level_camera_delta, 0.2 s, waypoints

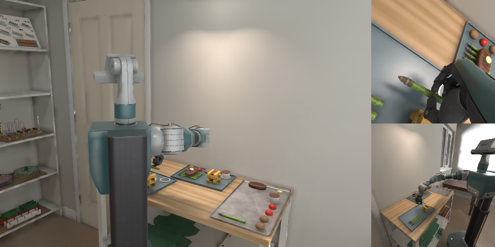R -183 610 1513, -20 95 -23, 58 30 76, 2, tips 18 34 106, 19 57 108, 7 44 65, -10 42 57, -22 41 52. Base. Camera 691, 1 22 98, 100 -3 0

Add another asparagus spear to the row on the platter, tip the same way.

R393527542499503502499t501504498i500497499m500499501r500500500l501499501 B500500500
